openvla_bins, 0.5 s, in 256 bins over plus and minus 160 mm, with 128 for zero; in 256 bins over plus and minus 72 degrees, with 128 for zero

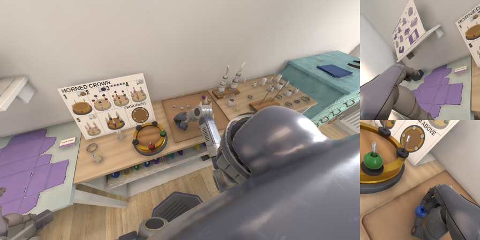R 0 45 760, -8 67 73, -70 -56 44, 10, tips 17 29 106, 18 64 107, 7 43 70, -10 40 62, -21 40 57. L -485 251 353, -46 25 85, 67 73 14, 96, tips 15 12 123, 21 -106 124, 4 -106 125, -13 -107 122, -28 -104 102. Base. Head -37 52. Camera 634, 0 -62 -78

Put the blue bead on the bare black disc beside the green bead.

105 88 74 128 127 126 0 128 128 128 128 127 128 128 128 125 128 128 126 128 128 126 128 128 128 128 128 128 255 128 128 128 128 128 128 128 128 128 128 128 128 128 128 128 128 128 128 128 128
